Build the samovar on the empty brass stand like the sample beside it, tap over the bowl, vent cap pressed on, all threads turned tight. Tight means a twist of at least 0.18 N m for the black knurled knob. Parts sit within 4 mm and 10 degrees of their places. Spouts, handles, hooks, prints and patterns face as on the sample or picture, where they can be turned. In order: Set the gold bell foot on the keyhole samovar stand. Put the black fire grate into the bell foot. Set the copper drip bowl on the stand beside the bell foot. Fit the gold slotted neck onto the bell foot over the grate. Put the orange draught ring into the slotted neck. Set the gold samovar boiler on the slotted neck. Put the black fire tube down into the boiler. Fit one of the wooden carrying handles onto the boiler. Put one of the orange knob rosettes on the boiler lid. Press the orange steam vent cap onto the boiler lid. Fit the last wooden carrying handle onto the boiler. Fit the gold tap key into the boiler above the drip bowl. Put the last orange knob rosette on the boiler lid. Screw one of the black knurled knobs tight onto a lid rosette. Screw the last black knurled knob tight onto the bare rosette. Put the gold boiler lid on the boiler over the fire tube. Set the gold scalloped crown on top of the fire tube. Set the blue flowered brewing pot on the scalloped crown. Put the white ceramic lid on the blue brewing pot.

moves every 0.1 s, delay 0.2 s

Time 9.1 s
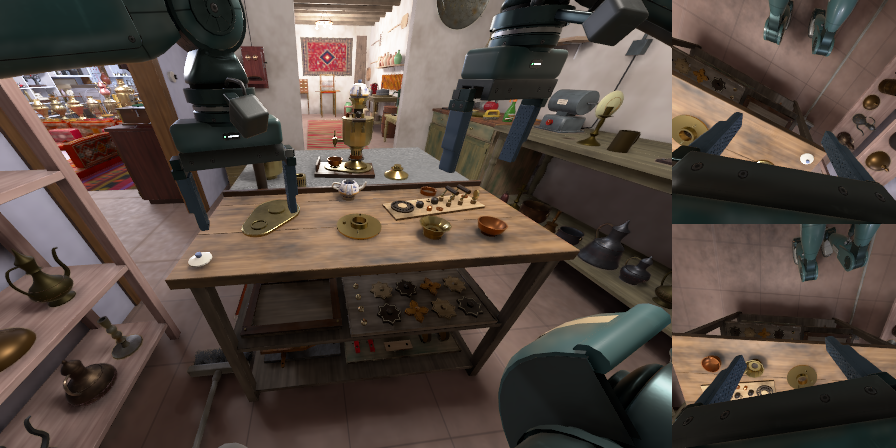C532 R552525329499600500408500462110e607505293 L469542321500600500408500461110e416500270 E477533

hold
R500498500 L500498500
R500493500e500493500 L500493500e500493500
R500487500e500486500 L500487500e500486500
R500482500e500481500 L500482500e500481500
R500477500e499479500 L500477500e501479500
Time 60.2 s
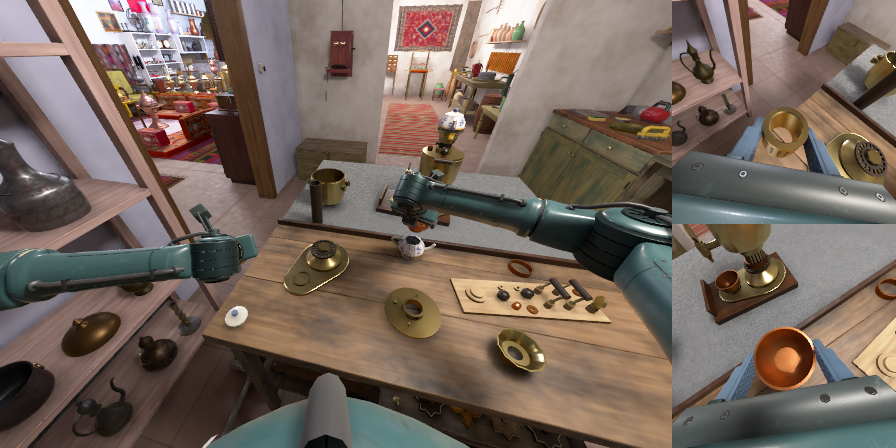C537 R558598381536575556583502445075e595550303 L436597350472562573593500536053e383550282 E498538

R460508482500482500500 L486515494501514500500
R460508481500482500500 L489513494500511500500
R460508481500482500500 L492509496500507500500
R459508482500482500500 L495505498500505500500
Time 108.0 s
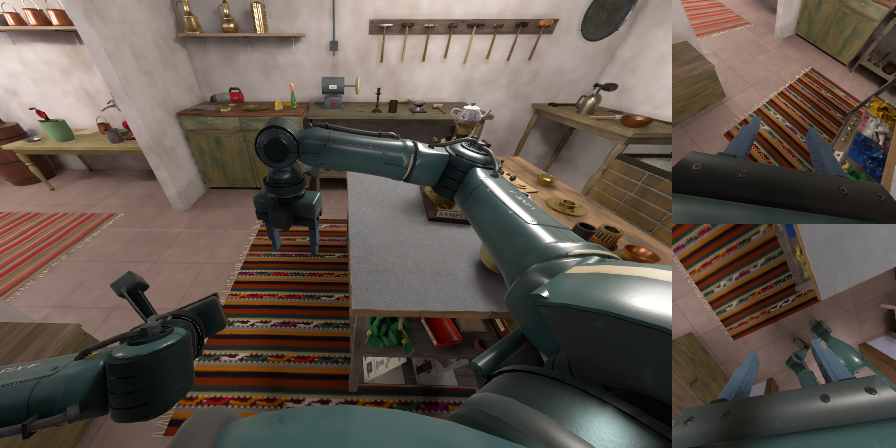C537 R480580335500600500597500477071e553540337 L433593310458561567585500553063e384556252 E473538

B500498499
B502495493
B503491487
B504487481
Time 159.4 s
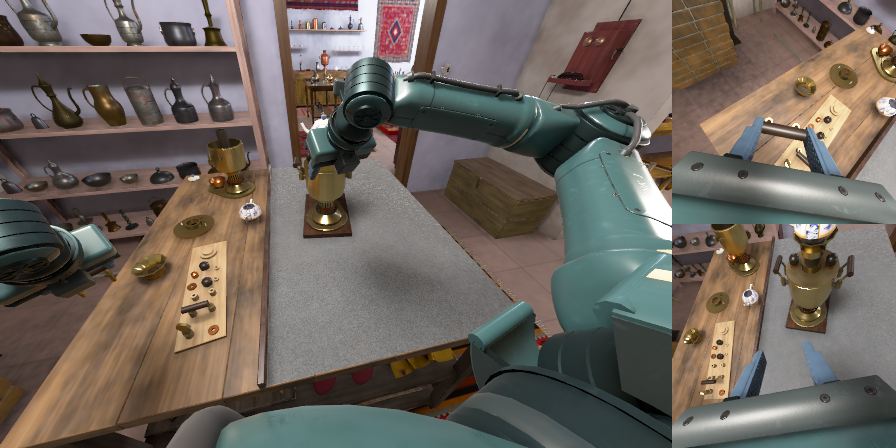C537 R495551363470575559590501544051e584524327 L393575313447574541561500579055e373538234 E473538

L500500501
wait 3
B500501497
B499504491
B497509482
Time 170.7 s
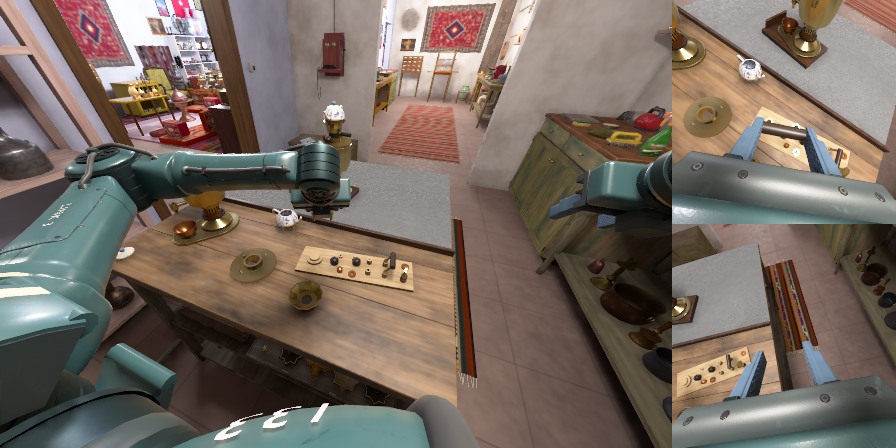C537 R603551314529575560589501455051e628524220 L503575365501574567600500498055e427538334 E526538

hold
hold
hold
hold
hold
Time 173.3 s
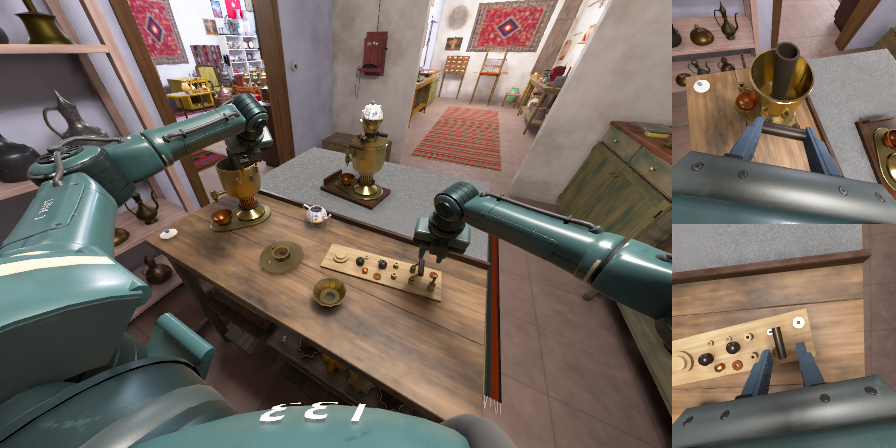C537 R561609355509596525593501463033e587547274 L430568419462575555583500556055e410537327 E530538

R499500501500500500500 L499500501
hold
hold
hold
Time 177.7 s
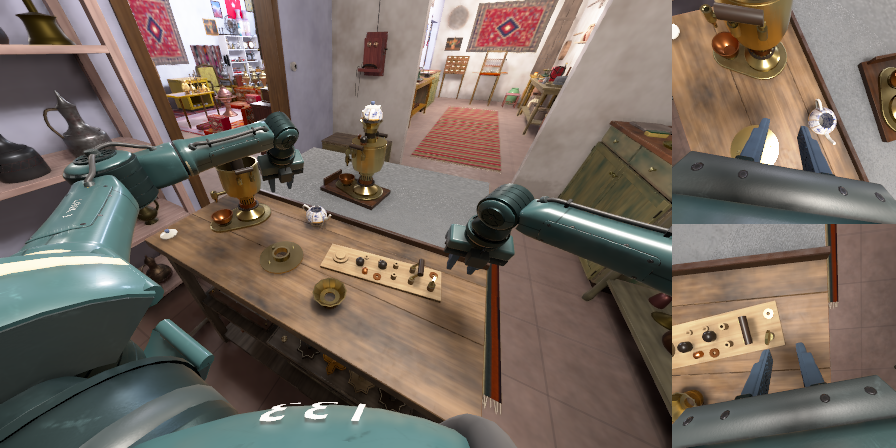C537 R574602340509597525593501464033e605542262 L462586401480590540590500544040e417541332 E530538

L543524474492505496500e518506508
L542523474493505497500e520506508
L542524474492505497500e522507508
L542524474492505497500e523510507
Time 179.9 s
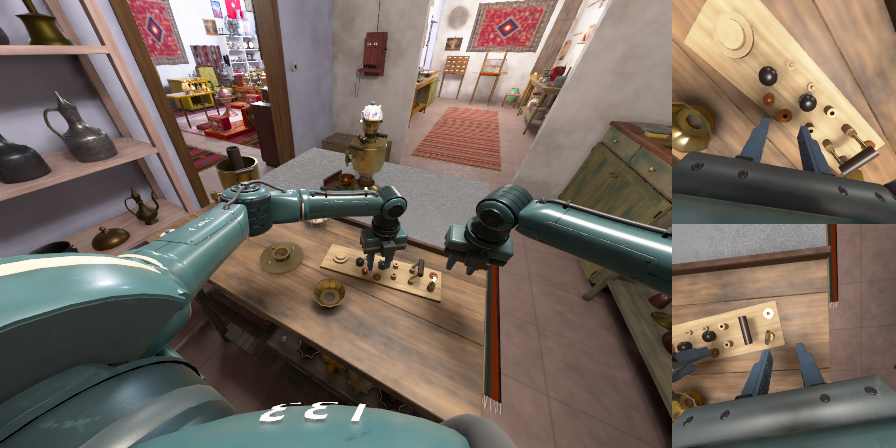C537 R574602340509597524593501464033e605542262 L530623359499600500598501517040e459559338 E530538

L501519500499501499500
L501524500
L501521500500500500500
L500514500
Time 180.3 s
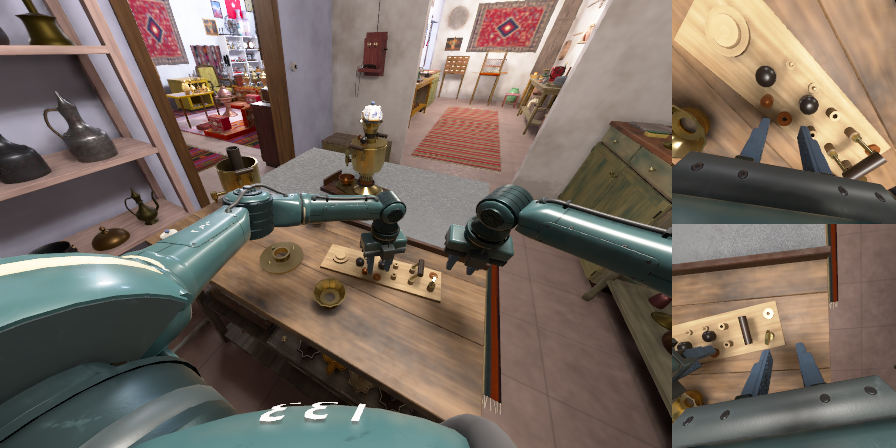C537 R574602340509597524593501464033e605542262 L530629359500600499599500517040e460562337 E530538

L500506500
hold
hold
L500500500500500500460
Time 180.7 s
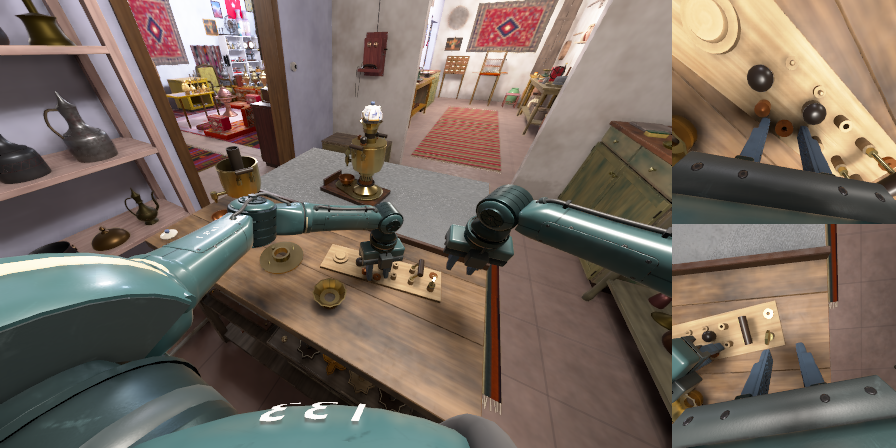C537 R574602340509597524593501464033e605542262 L530634359500600500599500517040e461564336 E530538

hold
hold
hold
hold
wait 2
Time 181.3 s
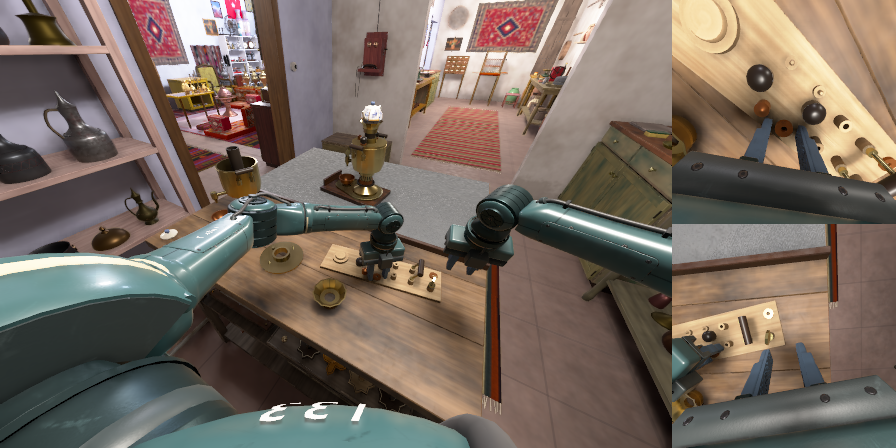C537 R574602340509597524593501464033e605542262 L530634359500600500599500517025e461564336 E530538

hold
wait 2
L500495500
L499489500
L496482501500498500500
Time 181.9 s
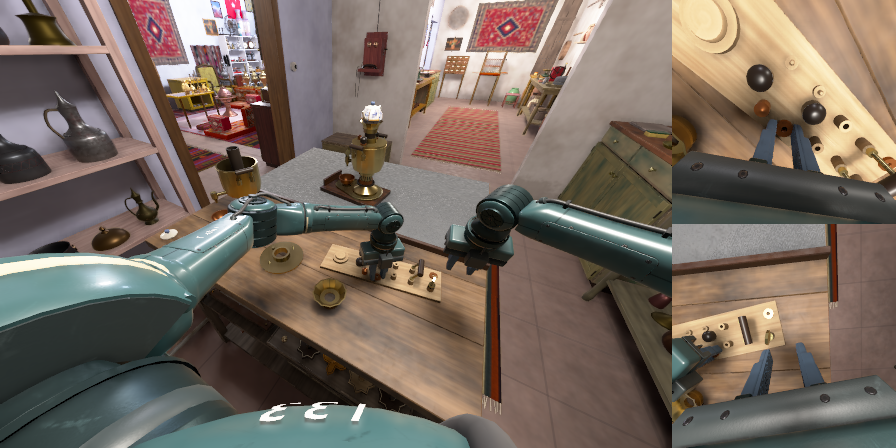C537 R574602340509597524593501464033e605542262 L530634359500600500599500517021e461564336 E530538

L490478502500496500500
L477478504500493500500
L463483507500490500500e464488503
L454488509500488500500
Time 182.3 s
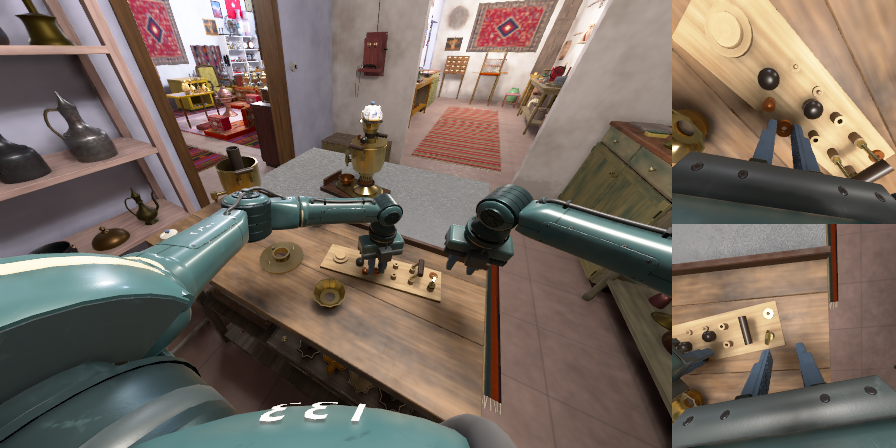C537 R574602340509597524593501464033e605542262 L527626360500600500598500521021e454560338 E530538

L450493509499487500500
L449497509499487501500
L449498510500487501500
L450499510500487500500
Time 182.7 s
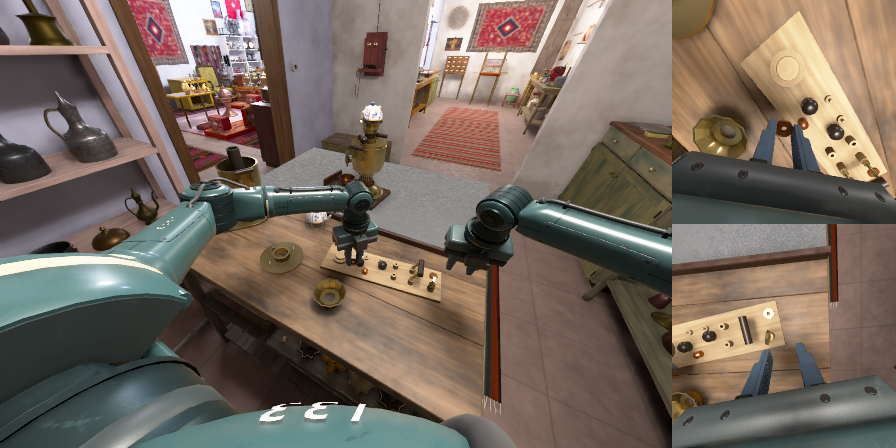C537 R574602340509597525593501464033e605542262 L506621364500600500592500539021e435557337 E530538

L449500510500487500500
L449500510500487501500
L451500510500487501500
L456499509500489500500
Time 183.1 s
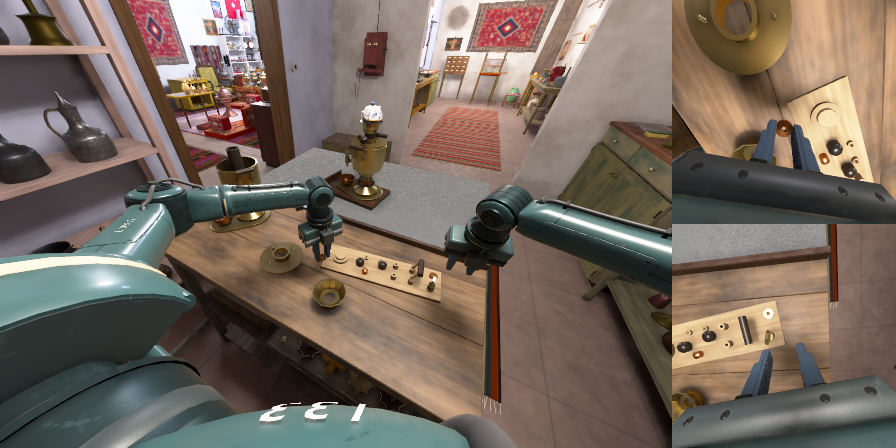C537 R574602340509597524593501464033e605542262 L484621368500600500583500556021e418554331 E530538

L463498507500491500500
L474498505500493501500
L484499503500496501500
L493499502
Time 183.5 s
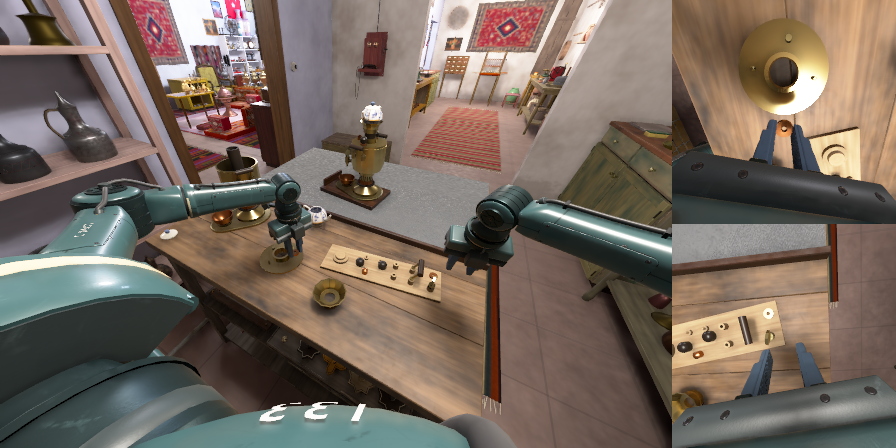C537 R574602340509597525593501464033e605542262 L466620372500600500572500569021e408552325 E530538

hold
hold
hold
hold
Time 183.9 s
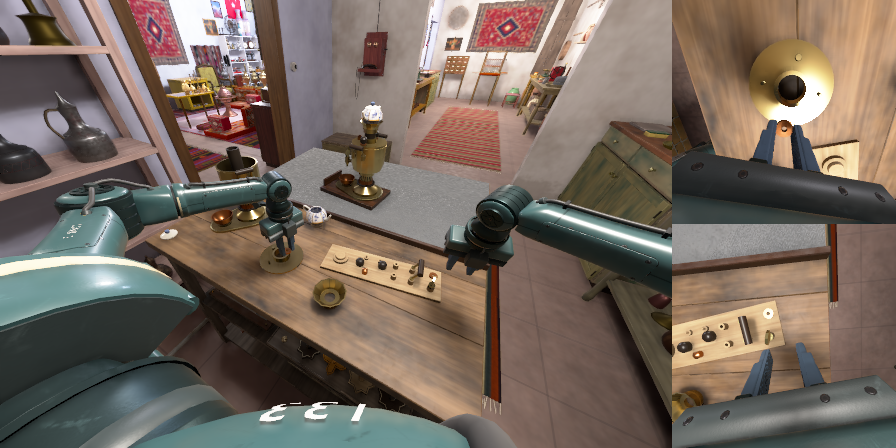C537 R574602340509597524593501464033e605542262 L463620372499600500571501570021e407552325 E530538

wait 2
L499500500500497500500e499496500
L496500500500493500500
L493500500500488500500
L490500500500482499500
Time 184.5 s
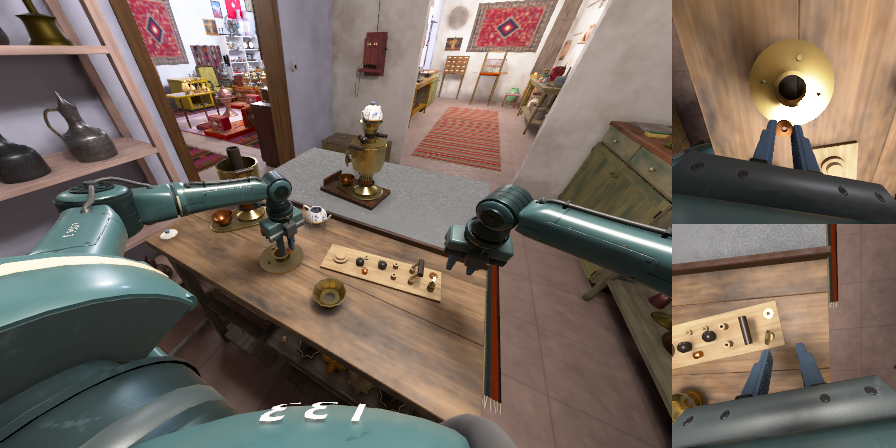C537 R574602340509597524593501464033e605542262 L462620372499600500567501574021e407550325 E530538

L487500500500477500500
L486500500500473500500
L485500500500471500500
L484500500500471500500
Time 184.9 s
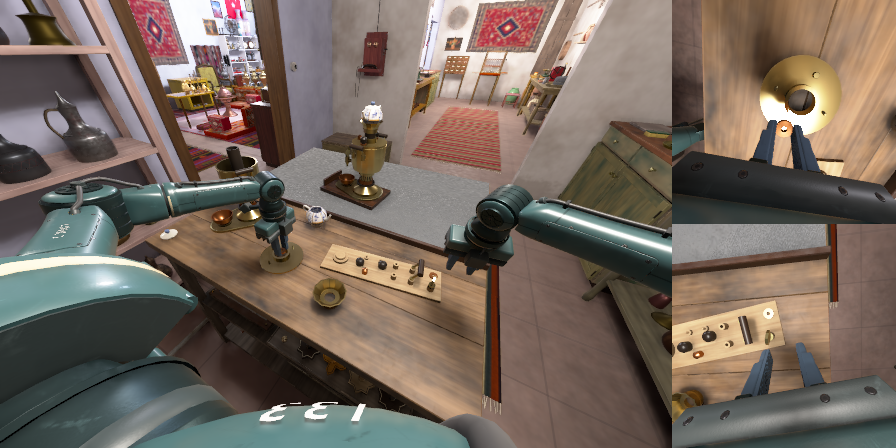C537 R574602340509597524593501464033e605542262 L457620372499600500539500592021e404550322 E530538

L485500500500472500500
L486500500500472500500
L487500500500475500500
L488500500500480500500
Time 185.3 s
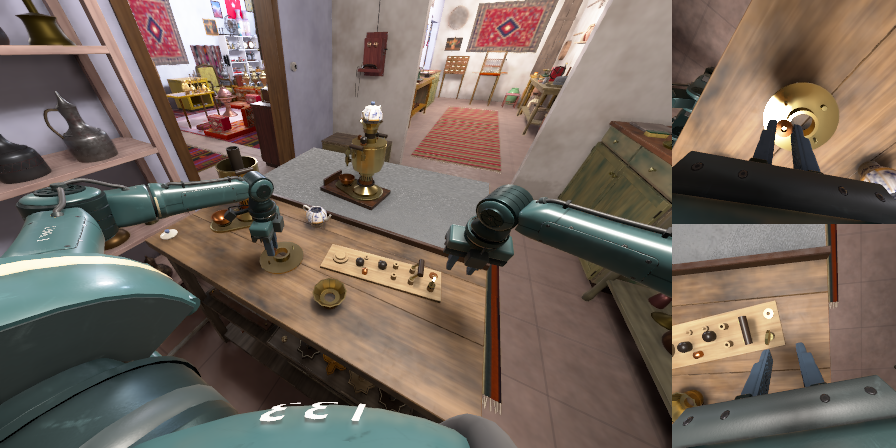C537 R574602340509597524593501464033e605542262 L451620372500600500496500600021e400549319 E530538

L492500500500486500500
L496500500500491500500
L498500500
hold
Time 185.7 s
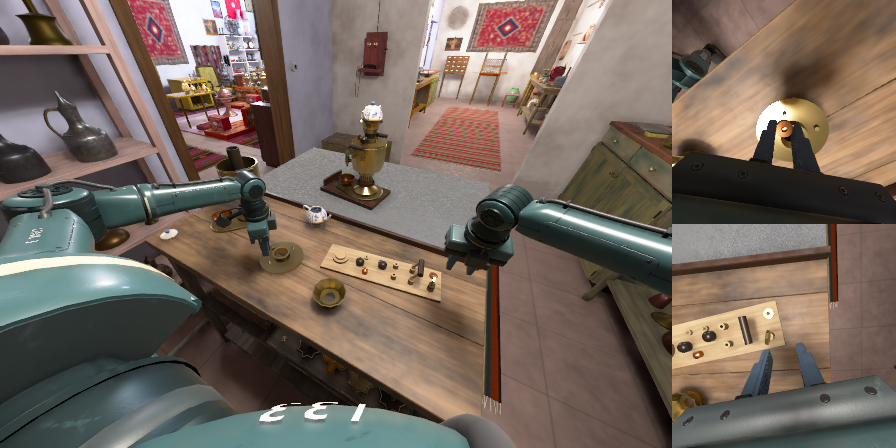C537 R574602340509597524593501464033e605542262 L447620372500600500473500596021e399548318 E530538

L500500500500500500500
hold
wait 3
L501504500
L501508500
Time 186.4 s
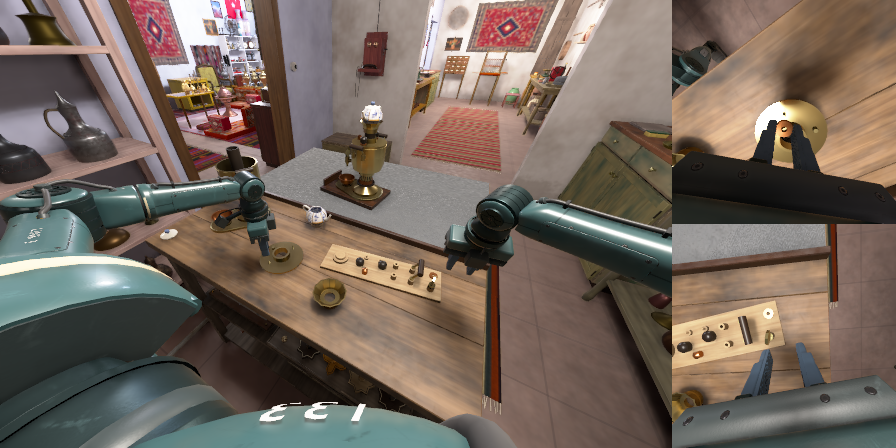C537 R574602340509597524593501464033e605542262 L447620372500600500472500596021e398548318 E530538

L501514500
L500518500
L500517500
L500514500
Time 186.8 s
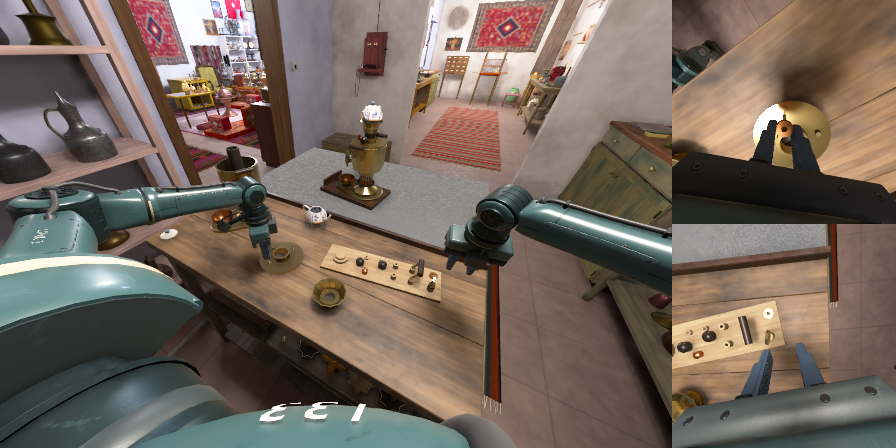C537 R574602340509597524593501464033e605542262 L447625372499600500472500596021e400550318 E530538

L500511500
L500509500
L500507500
L500506500
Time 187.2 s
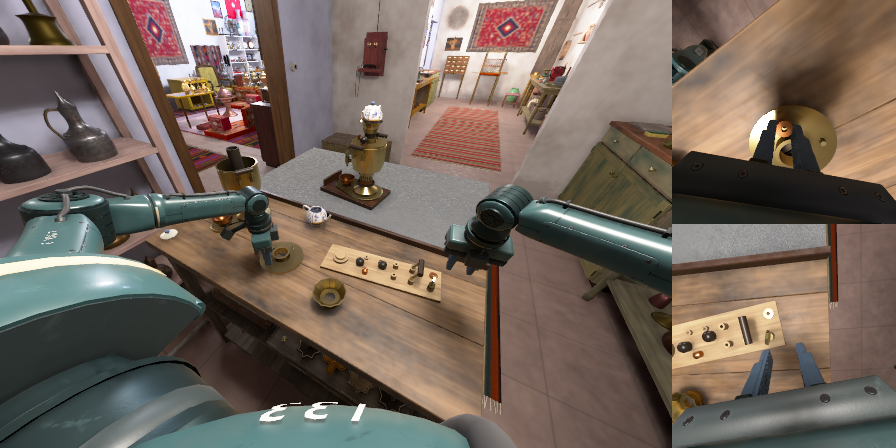C537 R574602340509597524593501464033e605542262 L447631372499600500472500596021e401552319 E530538

L500505500
L500503500e502497503
Le501496502
hold
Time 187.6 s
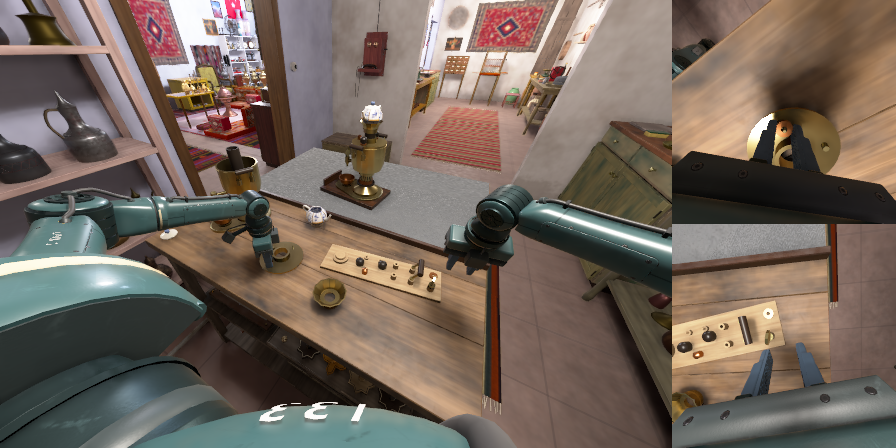C537 R574602340509597524593501464033e605542262 L447633372499600500472500596021e401551320 E530538

L500500500
hold
L500500500500500500512
hold
L500500500
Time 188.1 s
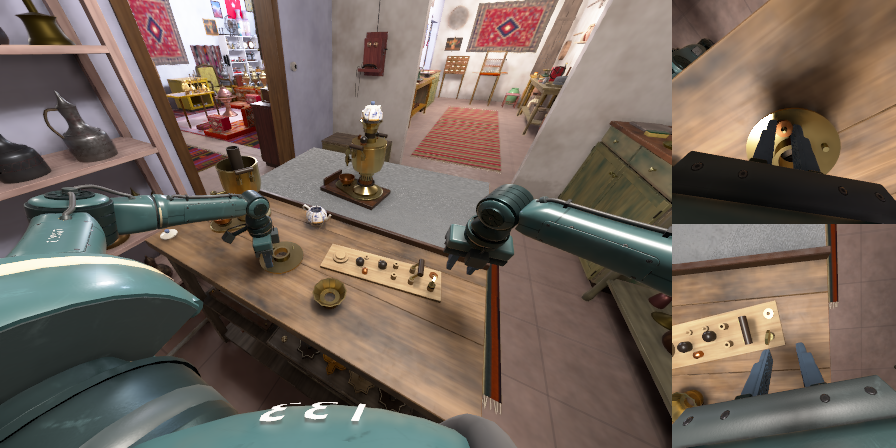C537 R574602340509597524593501464033e605542262 L447633372499600500472500596021e401551320 E530538

hold
R500500499 L500499500
R502499496 L500494500
R505498492 L501488500
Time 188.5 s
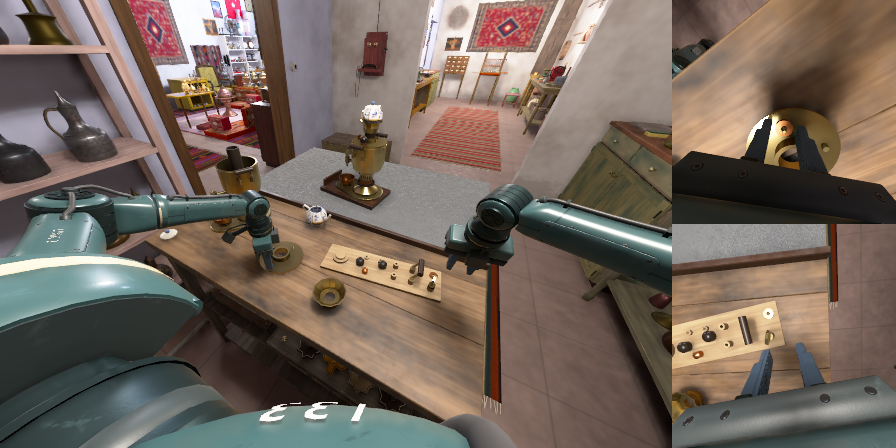C537 R574602340509597524593501464033e605542262 L447633372499600500472500596033e401551320 E530538

R509495485 L503483500500502500500
R512493477e518493481 L507480499500505500500
R516491469e522491474 L518481498500510500500e500496500
R519491465e524491468 L530484497500514500500
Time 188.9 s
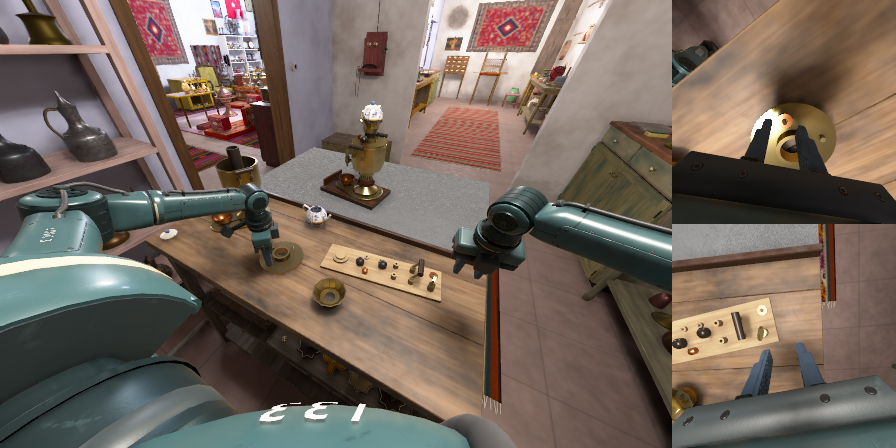C537 R578600333509597525593501464033e611541256 L449626372500600500476500597033e400549319 E530538

R517492468 L538490495499517501500
R514492474 L541494495500519500500
R510495482 L542497495500519500500
R506497489 L542499496500518500500
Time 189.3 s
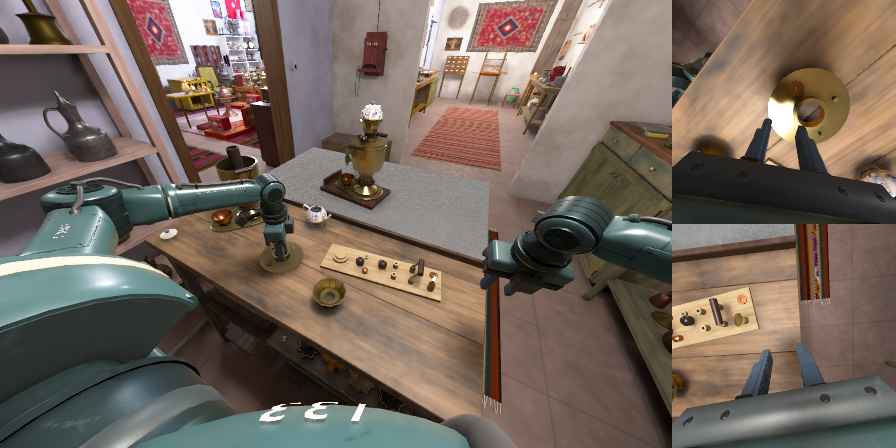C537 R585596319509596525593501464033e620537243 L464621370499600500501500600033e407551325 E530538

L542501496500518500500
R501499499 L542501495500518500500
L542501495500518500500
R500500500 L542502495500518500500e532502513
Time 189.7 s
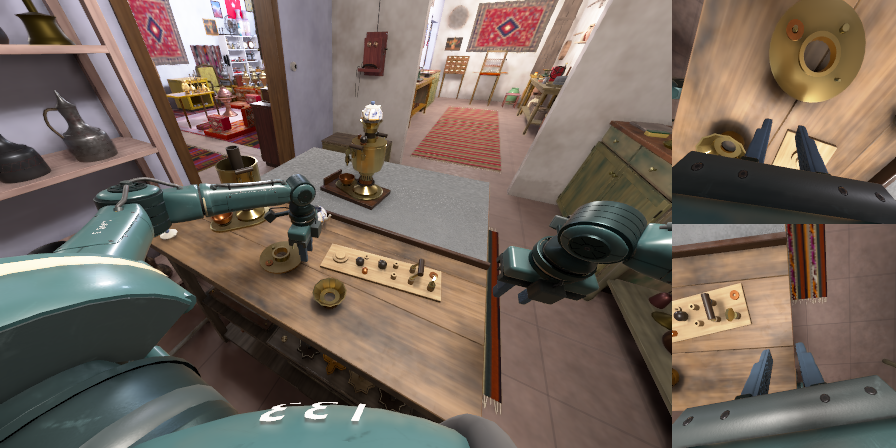C537 R586595316509597525593501464033e621537240 L483620368499600500528500596033e419554331 E530538

L542503495500519499500
L542502495500519499500
L541502495500518500500
L541501496500518500500
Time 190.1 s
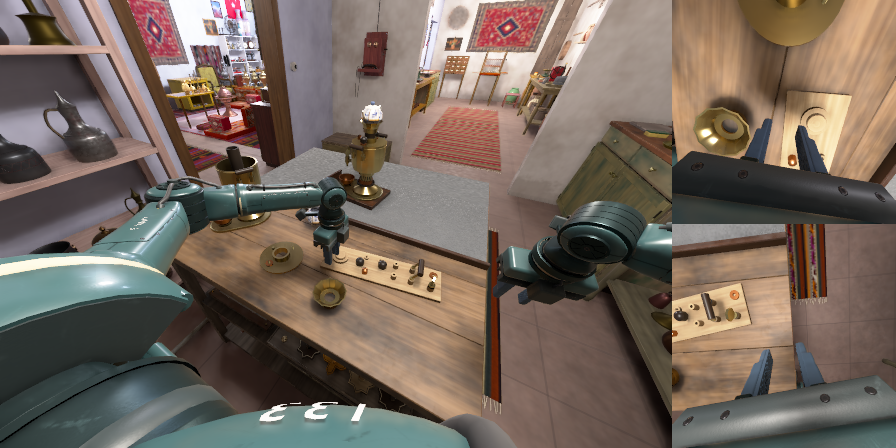C537 R586596316509597525593501464033e621537240 L501622366500600500555500584033e434556336 E530538

L537500496500516500500
L531500496501513500500
L522500497501510500500
L513499499500506499500
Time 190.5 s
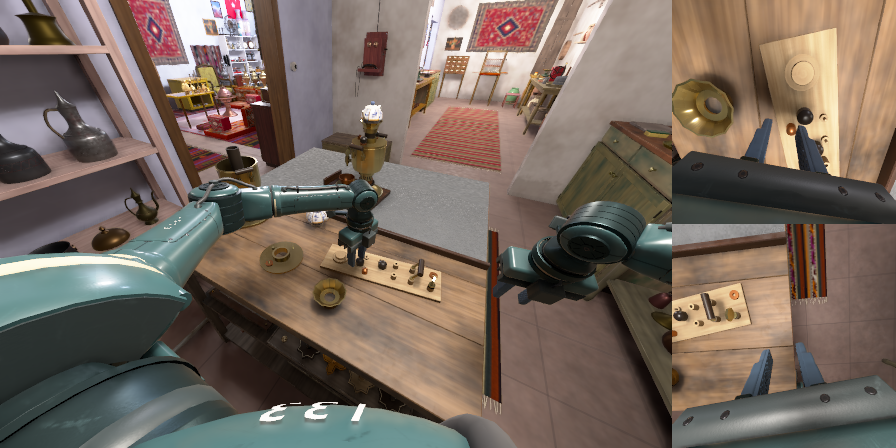C537 R586596316509597525593501464033e621537240 L518622364499600500573501568033e449558338 E530538

L506499500
hold
L500500500500500500500
hold
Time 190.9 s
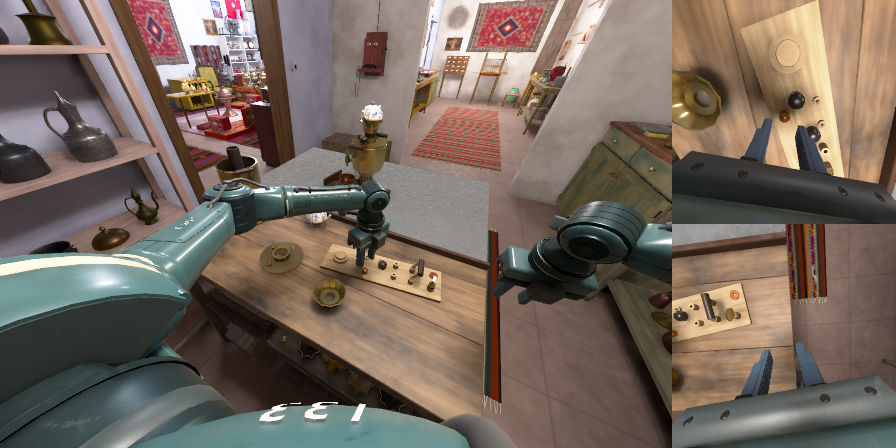C537 R586596316509597525593501464033e621537240 L521622364500600500577500564033e452558338 E530538

hold
hold
hold
L499500499
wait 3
L500506500
L501512500
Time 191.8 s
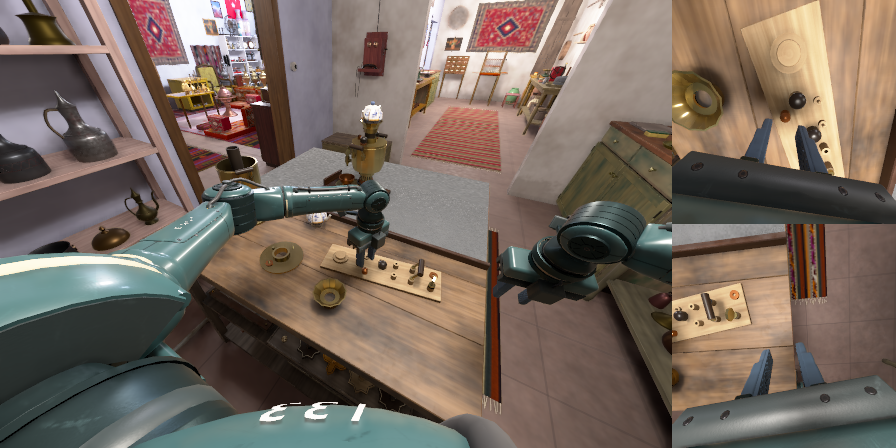C537 R586596316509597525593501464033e621537240 L521622364500600500577500564033e451558338 E530538

L501519500
L501523500
L500521500
L500514500
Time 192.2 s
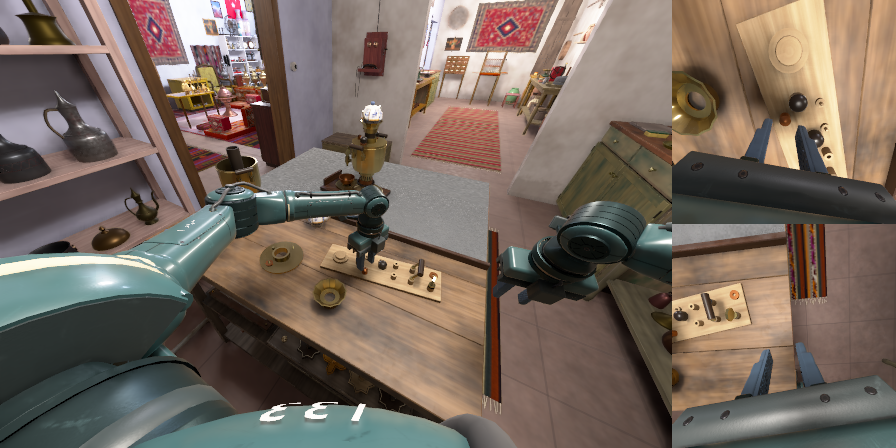C537 R586596316509597525593501464033e621537240 L521628364500600500577500564033e453561337 E530538

L500507500
hold
hold
L500499500500500500467
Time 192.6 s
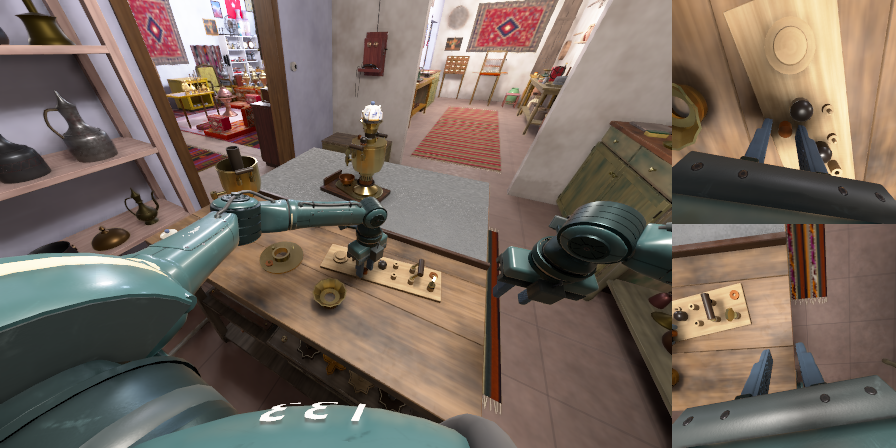C537 R586596316509597525593501464033e621537240 L521633364500600500577500564033e453563337 E530538

hold
hold
hold
hold
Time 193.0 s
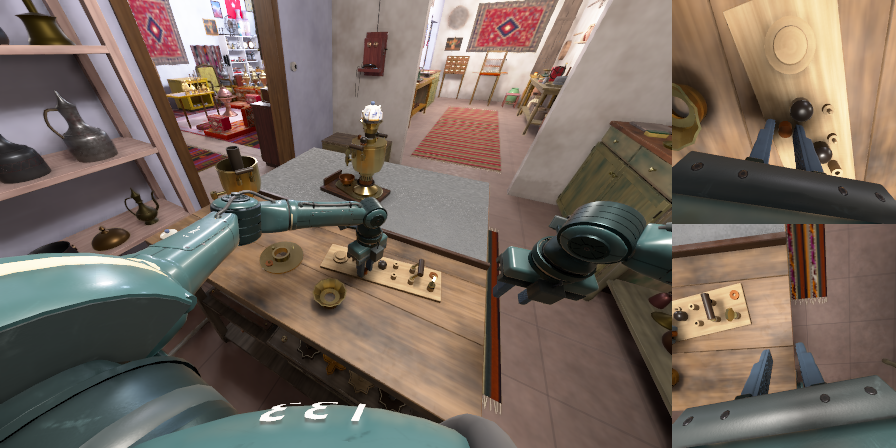C537 R586596316509597525593501464033e621537240 L521633364500600500577500564018e453563337 E530538

hold
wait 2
R498501503 L500495500e500494502
R495503508 L500489500
R489506516 L498483501500499500500
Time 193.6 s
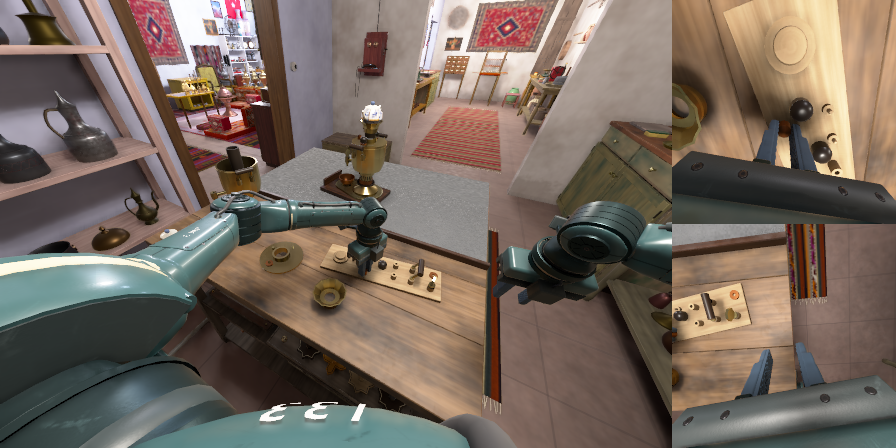C537 R586596317509597525593501464033e621537241 L521633364500600500577500564016e453562337 E530538

R485509523 L493479503500498500500
R480511530 L479479507500494500500
R476513535 L466483511500491500500
R474514537 L456488515499489500500
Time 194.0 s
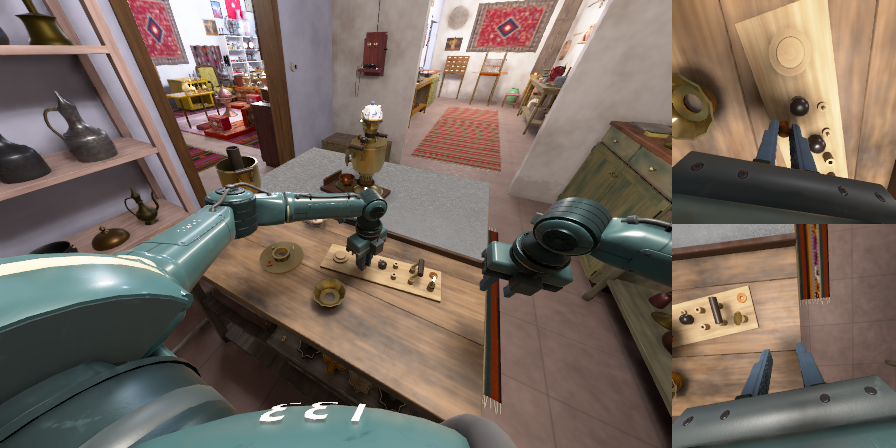C537 R581599325509597524593501464033e615540251 L519625365500600500575500566016e448558338 E530538

R474514537 L452494516499488500500
R475514538 L451497516500488500500
R476514536 L451499516500489501500e467491492
R479512531 L451501517500488501500
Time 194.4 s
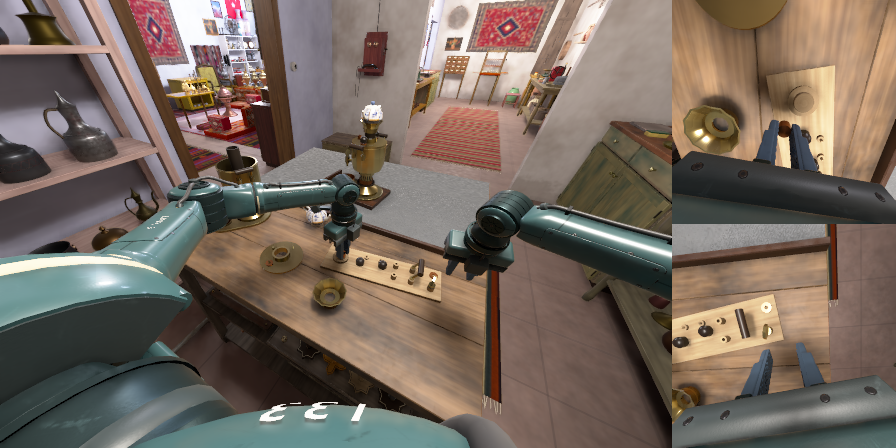C537 R570605341509597524593501464033e600545266 L499621371500600500563500578016e432556336 E530538

R483509526 L451502517500488500500
R488506518 L451502516500488500500
R493504510 L451501517500488500500
R498502505 L451501516500488501500
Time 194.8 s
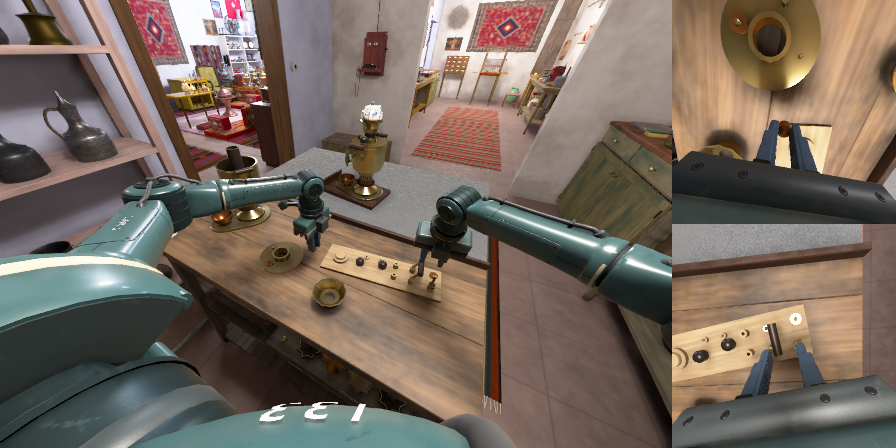C537 R561609354509597524593501464033e587548274 L477621378500600500548500588016e419553331 E530538

L452501516500489501500
L457501514500490500500
L464500512501491500500
L475499509501494500500
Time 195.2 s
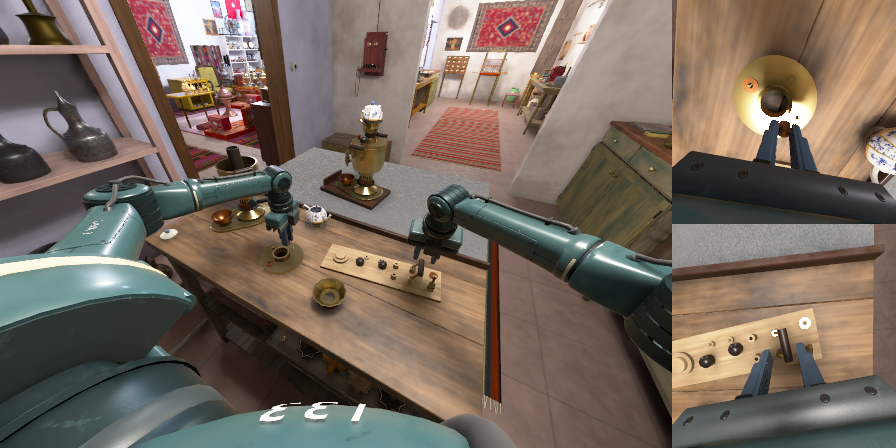C537 R560610356509597524593501464033e585549275 L456621386499600500531501595016e411552327 E530538

L485499506500497500500
L494500502
L498500500500499501500
hold
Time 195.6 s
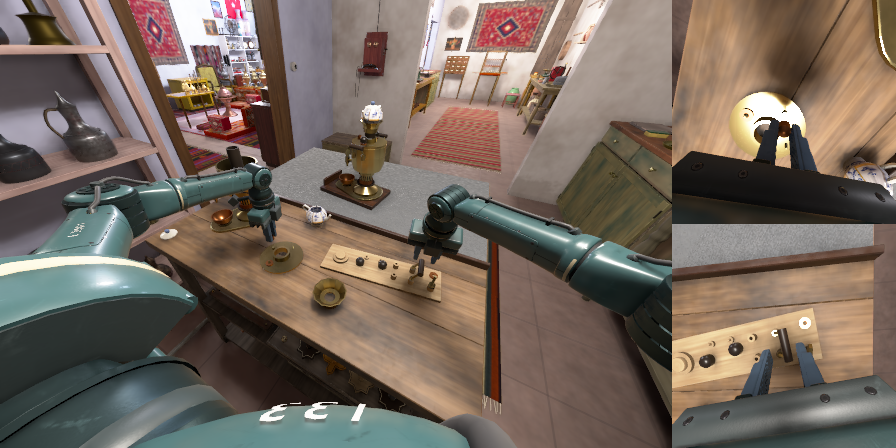C537 R560610356509597524593501464033e585548275 L446621389500600500524500597016e409552326 E530538

L500500500500500500500
hold
hold
hold
L501504500
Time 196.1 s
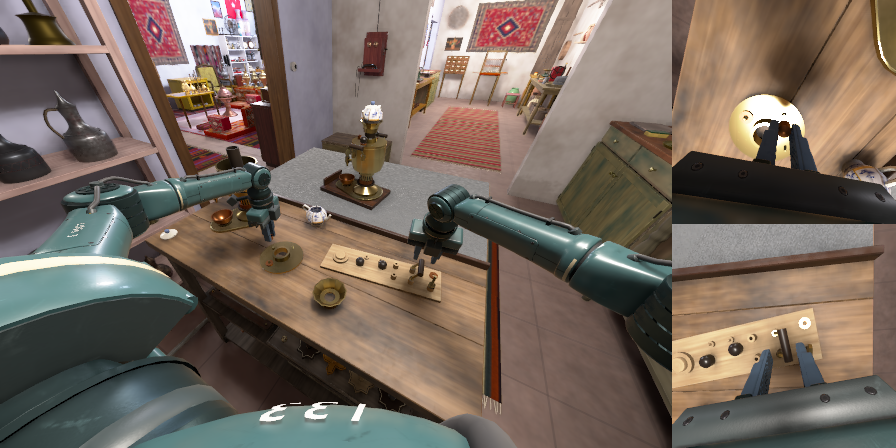C537 R560610356509597524593501464033e585548275 L446621389499600500523500597016e409552326 E530538

L502508500
L502514500
L501518500e504503502
L500517501e504502502
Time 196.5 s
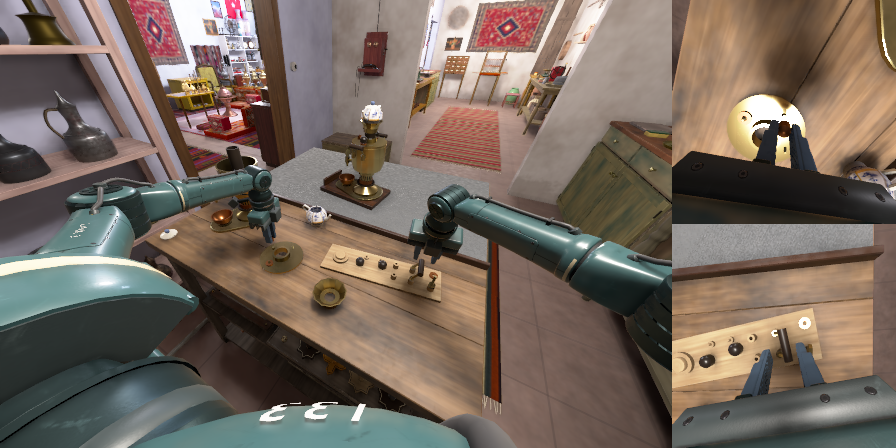C537 R560610356509597524593501464033e585548275 L447624389499600500523500597016e410553326 E530538

L500512501
L500509500
L500507500
L500505500
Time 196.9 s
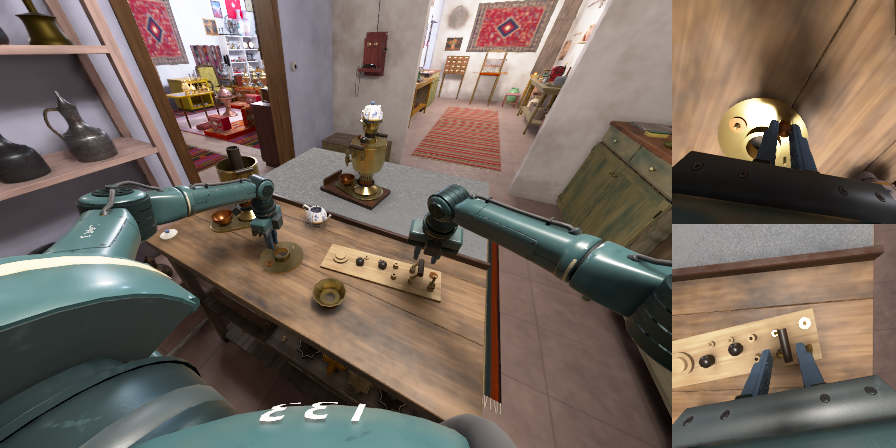C537 R560610356509597524593501464033e585548275 L447631389499600500523500597016e411554327 E530538

L500503500
L500502500
hold
hold
